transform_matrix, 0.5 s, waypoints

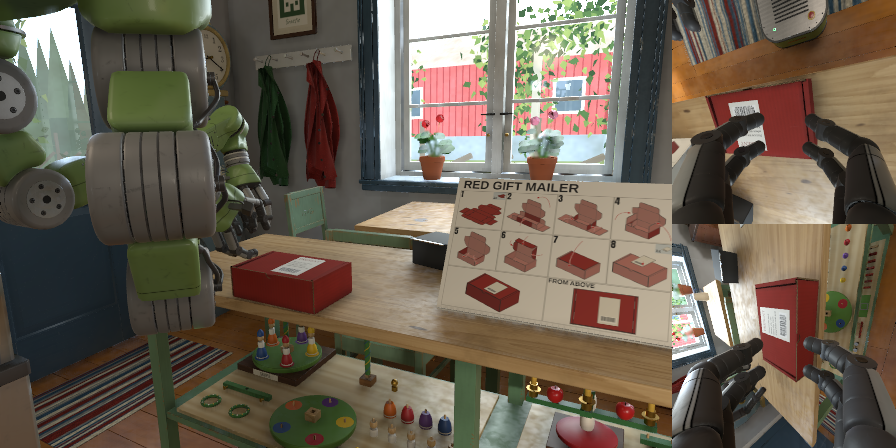R 456 -9 176, 73 0 -68, -68 2 -73, 45, tips 18 -31 147, 18 30 147, -18 31 147, -18 -31 146. L 587 105 161, -10 -29 -95, 21 93 -31, 45, tips 19 31 147, 18 -30 147, -18 -30 147, -18 31 147. Base. Camera -281 -665 403, 83 51 -21, 52 -85 -3
right matrix: -0.017 -0.678 0.735 0.456 -1.000 0.022 -0.004 -0.009 -0.013 -0.734 -0.679 0.176; gripper: 0.045; thumb: 0.018 -0.031 0.147; index: 0.018 0.030 0.147; middle: -0.018 0.031 0.147; ring: -0.018 -0.031 0.146
left matrix: -0.973 0.207 -0.099 0.587 0.227 0.928 -0.294 0.105 0.031 -0.309 -0.951 0.161; gripper: 0.045; thumb: 0.019 0.031 0.147; index: 0.018 -0.030 0.147; middle: -0.018 -0.030 0.147; ring: -0.018 0.031 0.147
base: 0.000 0.000 0.000

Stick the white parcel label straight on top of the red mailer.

right matrix: -0.026 -0.688 0.725 0.456 -1.000 0.023 -0.015 -0.010 -0.006 -0.726 -0.688 0.180; thumb: 0.018 -0.030 0.147
left matrix: -0.973 0.207 -0.100 0.591 0.228 0.928 -0.294 0.147 0.032 -0.308 -0.951 0.170; thumb: 0.019 0.031 0.146
